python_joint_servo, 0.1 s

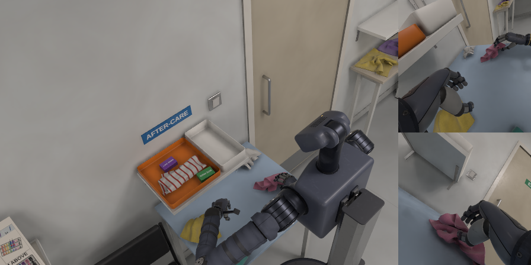R joints 28 30 -115 73 -71 -93 143, 417 -169 62, 84 7 -53, 53 5 85, 27, tips 15 27 124, 21 68 125, 4 69 125, -12 70 122, -27 71 109. L joints 26 68 -61 115 71 -29 -1, 403 205 193, -8 -21 -97, -74 67 -9, 43, tips 15 -18 124, 21 -76 125, 4 -76 125, -13 -77 122, -28 -79 109. Torso joints 880. Base. Camera -385 778 1763, 60 -37 -71, -63 -77 -13
right.servo_j([0.486, 0.525, -2.007, 1.268, -1.243, -1.621, 2.495])
right.gripper.move(0.027)
right.move_thumb(0.015, 0.027, 0.124)
right.move_index(0.021, 0.068, 0.125)
right.move_middle(0.004, 0.069, 0.125)
right.move_ring(-0.012, 0.070, 0.122)
right.move_little(-0.027, 0.071, 0.109)
left.servo_j([0.453, 1.195, -1.059, 2.013, 1.232, -0.499, -0.025])
left.gripper.move(0.043)
left.move_thumb(0.015, -0.018, 0.124)
left.move_index(0.021, -0.076, 0.125)
left.move_middle(0.004, -0.076, 0.125)
left.move_ring(-0.013, -0.077, 0.122)
left.move_little(-0.028, -0.079, 0.109)
torso.move(0.880)
base.move(0.000, 0.000, 0.000)

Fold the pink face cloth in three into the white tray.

right.servo_j([0.499, 0.521, -1.996, 1.256, -1.236, -1.598, 2.501])
right.gripper.move(0.026)
right.move_thumb(0.015, 0.026, 0.124)
right.move_index(0.021, 0.069, 0.125)
right.move_middle(0.004, 0.068, 0.125)
right.move_ring(-0.012, 0.068, 0.122)
right.move_little(-0.027, 0.070, 0.109)
left.move_little(-0.027, -0.080, 0.109)
